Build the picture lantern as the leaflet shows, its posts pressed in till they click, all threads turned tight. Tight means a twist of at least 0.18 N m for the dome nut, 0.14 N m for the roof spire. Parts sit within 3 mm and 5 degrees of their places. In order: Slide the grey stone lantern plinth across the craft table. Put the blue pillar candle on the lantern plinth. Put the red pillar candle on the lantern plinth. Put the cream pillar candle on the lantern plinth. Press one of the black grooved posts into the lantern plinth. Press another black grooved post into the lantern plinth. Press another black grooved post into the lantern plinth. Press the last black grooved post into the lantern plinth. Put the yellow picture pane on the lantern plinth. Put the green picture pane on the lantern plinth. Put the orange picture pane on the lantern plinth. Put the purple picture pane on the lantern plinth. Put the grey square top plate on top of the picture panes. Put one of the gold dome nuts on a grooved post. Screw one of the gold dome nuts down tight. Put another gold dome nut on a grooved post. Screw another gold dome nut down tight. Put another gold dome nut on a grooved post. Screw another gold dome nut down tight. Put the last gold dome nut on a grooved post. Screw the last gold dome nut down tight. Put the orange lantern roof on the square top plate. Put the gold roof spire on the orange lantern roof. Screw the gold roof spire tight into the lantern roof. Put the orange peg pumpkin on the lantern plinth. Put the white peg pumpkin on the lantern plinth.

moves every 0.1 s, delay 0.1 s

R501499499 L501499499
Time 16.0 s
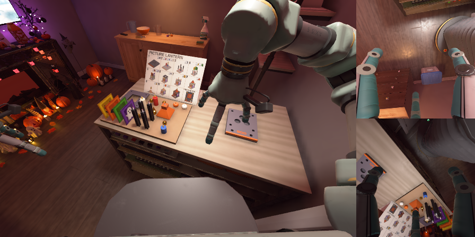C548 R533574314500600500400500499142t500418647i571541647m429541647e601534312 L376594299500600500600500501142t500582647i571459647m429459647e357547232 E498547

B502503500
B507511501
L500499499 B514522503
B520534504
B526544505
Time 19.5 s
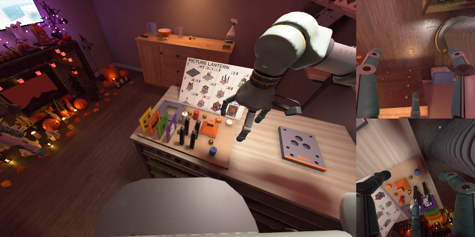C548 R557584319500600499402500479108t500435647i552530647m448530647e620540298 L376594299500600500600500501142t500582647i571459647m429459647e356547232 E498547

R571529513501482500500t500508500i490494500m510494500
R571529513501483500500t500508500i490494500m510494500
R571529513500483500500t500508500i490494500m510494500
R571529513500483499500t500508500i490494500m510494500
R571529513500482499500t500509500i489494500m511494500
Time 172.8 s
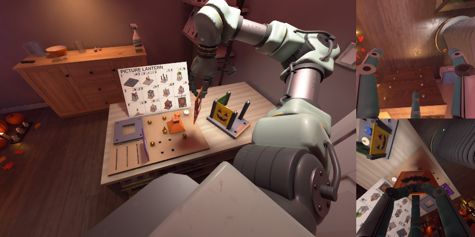C547 R528578357499600500417499445001t500493646i507503645m490506647e594536339 L360594205500600500577500563142t500582647i571459647m429459647e386547141 E460546

R503498501t500509495m515489491
hold
hold
hold
L502496499
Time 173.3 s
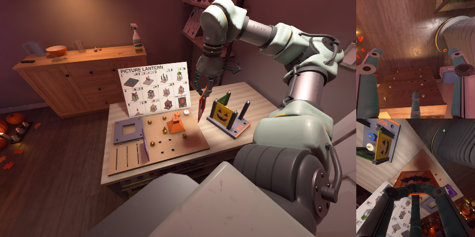C547 R531578358500600500416500446001t500493646i507503645m490505647e596537338 L360594205501600500577500563142t500582647i571459647m429459647e386548141 E460546

R501499500e501494500 L501491499e499494501
Re502490500 L501485499e499488501
Re503487500 L500480499e499481501
Re503486500 L501478499e499478501
Re503487500 L501479499e499479501
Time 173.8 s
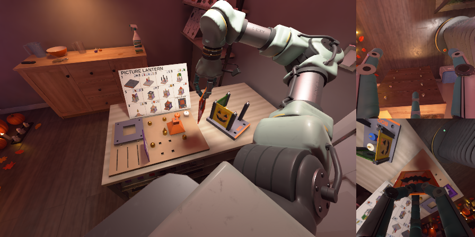C547 R531580358500600500416501446001t500493646i507503645m490505647e596538338 L360594205500600500577500563142t500582647i571459647m429459647e386548141 E460546

R501499499e502489500 L501481499e499482501
Re502492500 L501486499e499488501
hold
hold
hold
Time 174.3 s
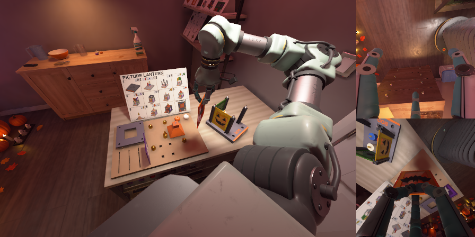C547 R531587358500600500416500446001t500493646i507503645m490505647e597541338 L360594205500600500577500563142t500582647i571459647m429459647e386547141 E460546

R501498499
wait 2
R501498499500500501500
R504497500
R522496506500504501500t501509495m515489490
R543494514500508500500
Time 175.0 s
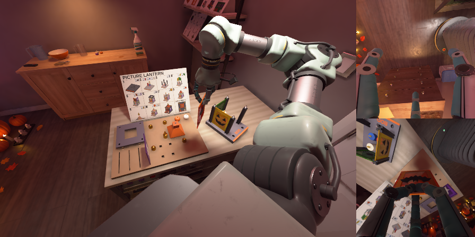C547 R531587358500600500416500446001t500493646i507503645m490505647e597541338 L360594205500600500577500563142t500582647i571459647m429459647e386547141 E460546

R561493520500512500500
R570493523500513500500
R572493523500514500500
R572493523500514500500
R571493523500514500500
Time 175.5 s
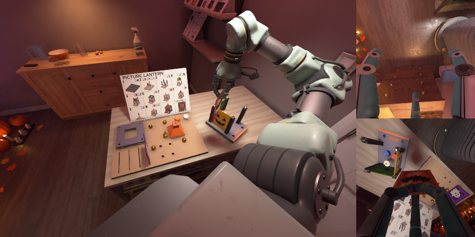C547 R554585366499600500409499460001t500493646i507503645m490505647e607552330 L359594205500600500577500563142t500582647i571459647m429459647e386547141 E460546

R571493523500514499500e517510480 Le500501501
R571495523500514499500e516501481 Le500501501
R570497522500514499500e515495483
R560502519501512499500e513495486
R545507514501509499500e509497489
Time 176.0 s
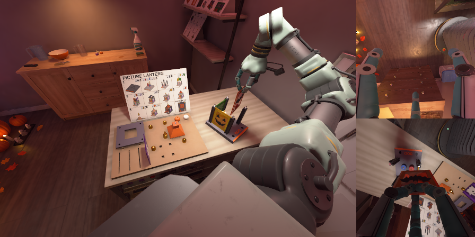C547 R581584374498600500403498477001t500493646i507503645m490505647e614558322 L359595205500600500577500563142t500582647i571459647m429459647e386548141 E460546

R527507508
hold
hold
R501499500500501499500
hold
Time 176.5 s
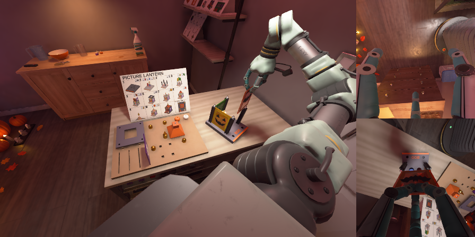C547 R590586377499600500401499483001t500493646i507503645m490505647e616557319 L359594205500600500578500563142t500582647i571459647m429459647e386548141 E460546

hold
R501505498503503502500
R501511498506505503500
R501512497506506504500
Rt501509495m515488489
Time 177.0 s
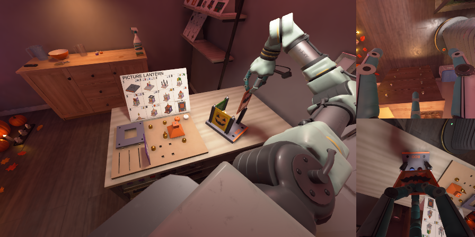C547 R590588377498600503401499487001t500493646i507503645m490505647e617558318 L359594205500600500577500563142t500582647i571459647m429459647e386548141 E460546

hold
hold
hold
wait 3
R500498498
hold
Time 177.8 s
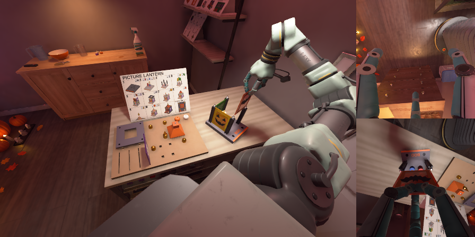C547 R590590377496600506401497489001t500492647i507502645m490504647e618561316 L359594205500600500577500563142t500582647i571459647m429459647e386548141 E460546

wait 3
Rt501509496i489494493m515490490e501497499
R500500499
R500502499
R500504499t501509495i488495493
R500505499
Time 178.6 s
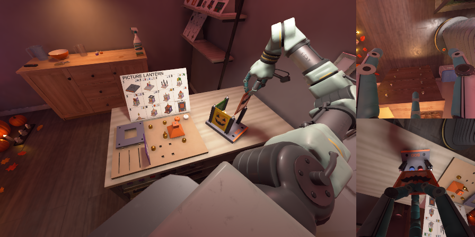C547 R590590377497600506401497489001t500492647i507502645m490505647e618560316 L359594205500600500577500563142t500582647i571459647m429459647e386548141 E460546

R500506499e502500497
R500506499e502498497
R500507498
R500506499t501509496
R501507499t501509496
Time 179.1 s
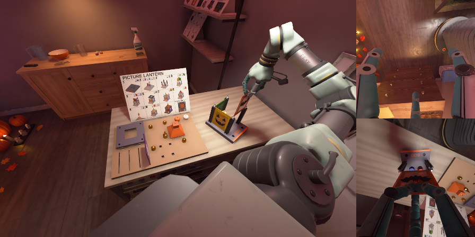C547 R589593377497600506401497489001t500492647i507502645m490505647e619560315 L359594205500600500577500563142t500582647i571459647m429459647e386548141 E460546

R501506499t501509495m515489489
R501507499t501509495
R500506499t501509495i489495493
R500506499t501509495
Rt501509495m515490490
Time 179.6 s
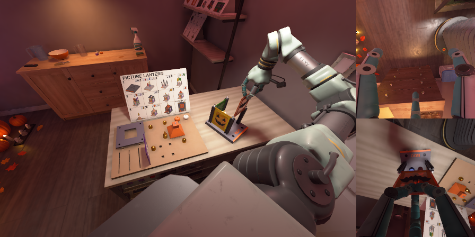C547 R589596377497600506401497489001t500492647i507502645m490504647e619561314 L359594205500600500577500563142t500582647i571459647m429459647e386548141 E460546

Rt501509495
Rt501509496
Rt501509496
Rt501509496i489494493
Rt501509495
R501502498t501509495i488495493
R501514498t501509495
R501527498t501509496
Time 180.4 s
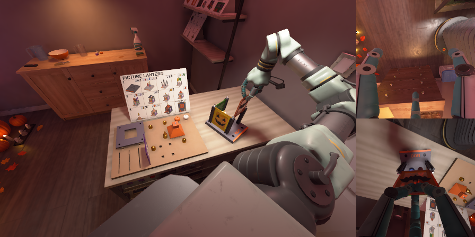C547 R589598377497600506401497489001t500492647i507502645m490504647e619562314 L359594205500600500577500563142t500582647i571459647m429459647e386548141 E460546

R501538499t502509496
R500543499t502509495
R500546499t502509495i489495493
R500546499t502509495
R500543499t502509496i488495493
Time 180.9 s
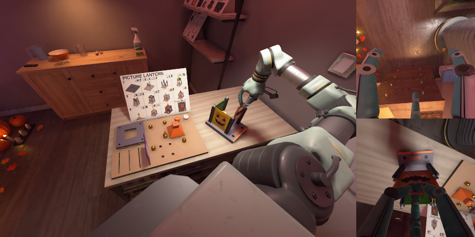C547 R589611377497600505401497489001t500492647i507502645m490504647e620565311 L359594205500600500577500563142t500582647i571459647m429459647e386548141 E460546

R501537499t502509496
R500528499t502509496
R501519499t502509495i489495493
R500510498t502509495
Rt502509495
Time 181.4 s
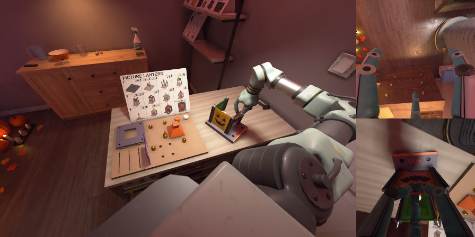C547 R589626377497600505401497489001t500492647i507502645m490504647e620569310 L359594205500600500577500563142t500582647i571459647m429459647e386548141 E460546

Rt502509495i488495493
R500499499t502509495
Rt502509496
Rt502509496
Rt502509496
Rt502509495
Rt502509495
R500498500t502509495
Rt502509495
Rt502509495
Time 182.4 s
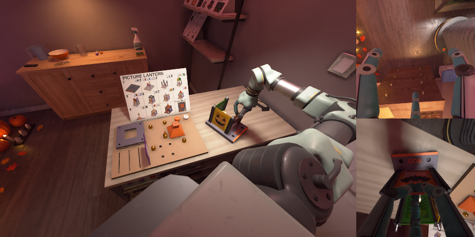C547 R589627377497600506401497489001t500492647i507502645m490504647e621569310 L359594205500600500577500563142t500582647i571459647m429459647e386548141 E460546

Rt502509495
Rt502509495
Rt502509495
Rt502509496i490496493m513491491
Rt501504498i495498497m506496496
R501499499500499500500t500499500i501500500m499500500
Rt500498500i501501500m499501500
R500498499t500497500i503502500m498501500
R500488499t500496500i503502500m497502500
R499475499t500490499i508505500m493504499
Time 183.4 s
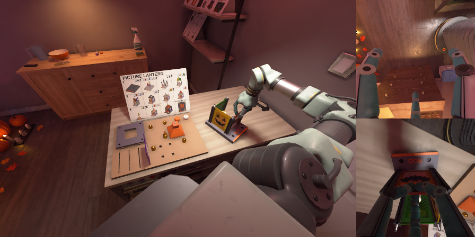C547 R589627377496600506401497489006t500490647i508503645m488506647e620569310 L359594205500600500577500563142t500582647i571459647m429459647e386548141 E460546

R491460496501496500500t500492500i507505501m495504500
R479450491500490499500i505505501m497502500e497489508
R461453484500484499500m500501500
R446465479500481499500i501502501
R435481475500481499500
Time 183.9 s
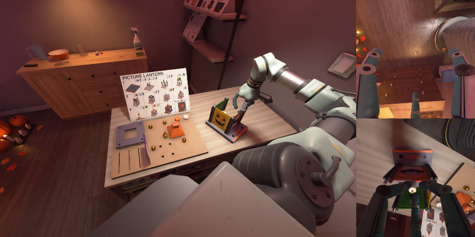C547 R584614376497600506402498481021t500481647i516508646m483509647e620566312 L359594205500600500577500563142t500582647i571459647m429459647e386548141 E460546

R430494474500481499500
R428501473499481499500
R428504472499480499500
R428505472499480499500
R428506472499480500500
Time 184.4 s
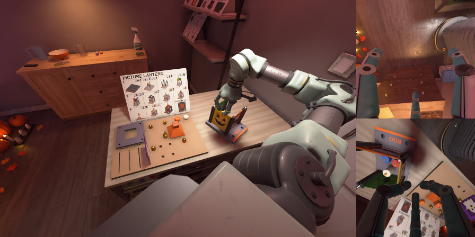C547 R558610367497600505410500456022t500481647i516509647m483509647e615560321 L359595205500600500578500563142t500582647i571459647m429459647e386548141 E460546

R428506472499481500500
R427506472499481500500
R428506472499481500500e444472544
R427506472499480500500e436475544
R428505473500480500500e430477541
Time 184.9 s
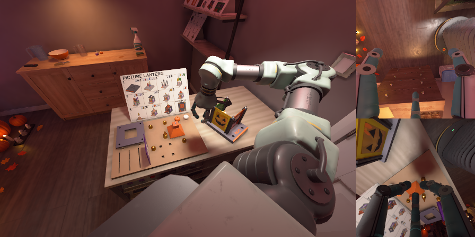C547 R529613357498600503424501435022t500481647i516509647m483509647e599551338 L360595205500600500577500563142t500582647i571459647m429459647e386548141 E460546

R428505473500480500500e425480537
R428506472499480500500
R428506472499481500500
R428506473499481499500
R428506473499481499500
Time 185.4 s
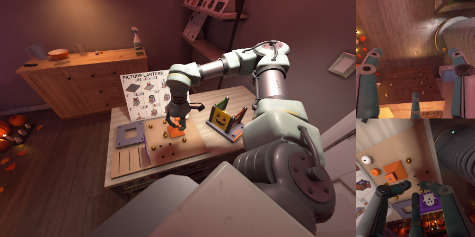C547 R501615347499600502444501417022t500481647i516509647m483509647e571542353 L360594205500600500578500563142t500582647i571459647m429459647e386548141 E460546

R428507473499480499500
R429509473499480500500
R439512476499483500500
R453517481499486500500
R471515488499491500500
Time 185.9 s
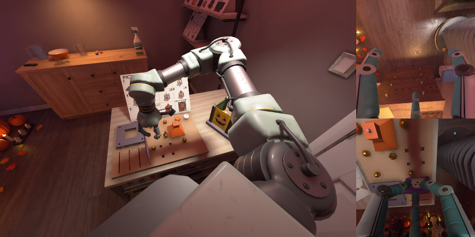C547 R474618337500600501468501405022t500481647i516509647m483509647e539542357 L360594205500600500578500563142t500582647i571459647m429459647e387547141 E460546

R486510494
hold
hold
hold
hold
